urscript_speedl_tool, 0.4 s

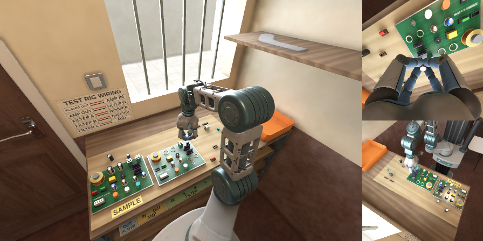R 31 571 531, 0 100 2, -75 -1 67, 11, tips 0 -13 156, 14 0 157, 0 18 157, -16 0 157. Base. Camera 713, 0 65 76, 100 0 0

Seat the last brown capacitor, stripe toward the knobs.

speedl(in_tool([0.081, -0.103, 0.086, 0.01, 0.01, 0.04]), a=5)
rq_move(254)
set_thumb([0.000, 0.000, 0.000])
set_index([0.000, 0.000, 0.000])
set_middle([0.000, 0.000, 0.000])
set_ring([0.000, 0.000, 0.000])
set_base([0.000, 0.000, 0.000])
